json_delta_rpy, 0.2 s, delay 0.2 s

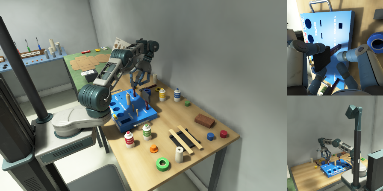R 534 170 134, -52 -4 -85, 63 -70 -35, 43, tips 0 -44 157, 18 0 150, 0 18 150, -44 0 157. Base. Camera 133 -776 676, 35 77 -53, 88 -46 -8

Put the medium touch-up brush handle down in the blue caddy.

{"arm": {"grip": 0.33, "thumb": {"thumb_x": 0.0, "thumb_y": -4.4, "thumb_z": 0.2}, "index": {"index_x": 5.1, "index_y": 0.0, "index_z": 1.0}, "middle": {"middle_x": 0.0, "middle_y": 5.1, "middle_z": 1.0}, "ring": {"ring_x": -4.7, "ring_y": 0.0, "ring_z": 0.1}}}
